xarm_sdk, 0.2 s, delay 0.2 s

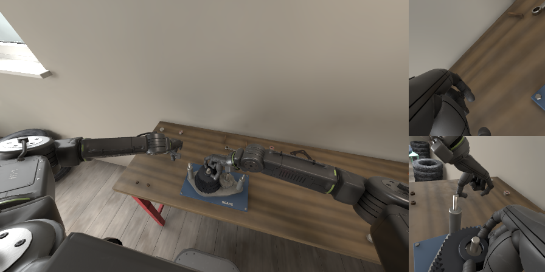R 416 71 915, -37 37 -85, 71 70 0, 20, tips 14 17 92, 14 61 92, 5 38 52, -9 36 47, -18 35 43. L 499 238 876, 0 0 -100, -100 8 0, 24, tips 13 -13 91, 14 -65 91, 5 -36 62, -9 -34 55, -18 -33 50. Base. Camera 132 20 1427, 67 16 -72, 23 -97 0
right.set_servo_cartesian([415.6, 71.0, 915.4, -179.8, -31.5, 134.5])
right.set_gripper_position(208)
right.move_thumb(14.2, 17.1, 91.6)
right.move_index(14.0, 61.2, 92.3)
right.move_middle(5.2, 37.7, 52.5)
right.move_ring(-8.8, 35.8, 46.7)
right.move_little(-18.4, 35.4, 42.6)
left.set_servo_cartesian([498.9, 238.2, 876.1, -179.9, -0.1, -94.4])
left.set_gripper_position(258)
left.move_thumb(13.4, -13.4, 90.7)
left.move_index(13.7, -64.8, 91.4)
left.move_middle(5.3, -36.1, 62.1)
left.move_ring(-8.5, -33.9, 55.0)
left.move_little(-18.2, -32.8, 50.0)
base.move(0.0, 0.0, 0.0)

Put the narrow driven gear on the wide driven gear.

right.set_servo_cartesian([416.0, 70.8, 914.2, -179.9, -31.4, 134.5])
right.set_gripper_position(54)
right.move_thumb(17.1, 40.3, 80.5)
right.move_index(18.1, 38.2, 78.9)
right.move_middle(5.2, 37.1, 53.1)
right.move_ring(-8.5, 35.5, 46.9)
right.move_little(-17.9, 34.9, 43.0)
left.set_servo_cartesian([498.8, 238.0, 876.3, -179.9, -0.1, -94.4])
left.set_gripper_position(255)
left.move_thumb(14.1, -12.8, 91.2)
left.move_index(13.7, -65.0, 91.9)
left.move_middle(5.3, -36.2, 62.0)
left.move_ring(-8.7, -33.3, 54.5)
left.move_little(-17.7, -32.8, 49.7)
base.move(-0.1, 0.0, 0.0)
